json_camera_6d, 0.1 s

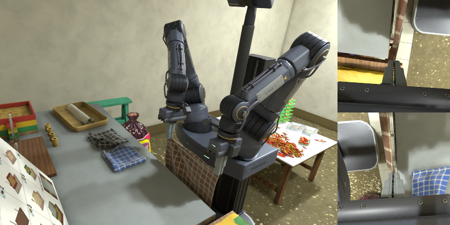R 3 96 995, -14 93 34, -79 10 -60, 2. L 167 194 794, -14 93 34, 79 -10 60, 2. Base. Camera 1390, 7 -92 -39
{"right": {"position": [0.003, 0.096, 0.995], "rotation": [0.595, 0.352, -0.722, -0.791, 0.101, -0.603], "gripper": 0.002}, "left": {"position": [0.167, 0.194, 0.794], "rotation": [-0.594, -0.357, 0.721, 0.792, -0.101, 0.602], "gripper": 0.002}, "base": [0.000, 0.000, 0.000]}

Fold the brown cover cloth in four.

{"right": {"position": [-0.025, 0.119, 0.983], "rotation": [0.595, 0.359, -0.719, -0.792, 0.107, -0.602], "gripper": 0.000}, "left": {"position": [0.141, 0.218, 0.782], "rotation": [-0.595, -0.353, 0.722, 0.791, -0.102, 0.603], "gripper": 0.001}, "base": [0.000, 0.000, 0.000]}
